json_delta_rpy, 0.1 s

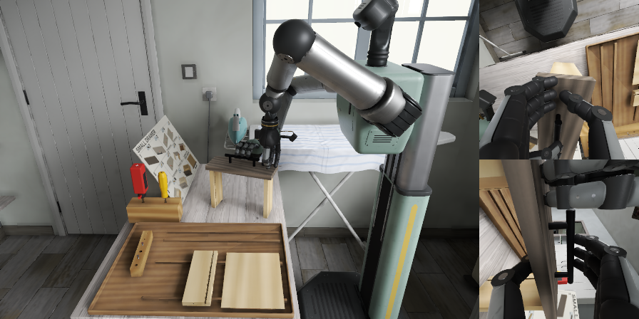R 491 -6 200, 36 93 -1, -2 1 100, 47, tips 0 -35 145, 23 30 146, 0 30 146, -23 29 146. L 396 31 202, 0 -2 -100, 31 95 -2, 3, tips 0 9 141, 23 -11 143, 0 -11 144, -23 -11 144. Base. Camera 453 1106 725, 4 -91 -42, -100 -4 -2

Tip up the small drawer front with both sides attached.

{"right": {"position": {"x": 0.5, "y": 0.0, "z": -0.3}, "grip": 0.26}, "left": {"position": {"x": 0.2, "y": 0.0, "z": 3.9}, "grip": 0.06}}
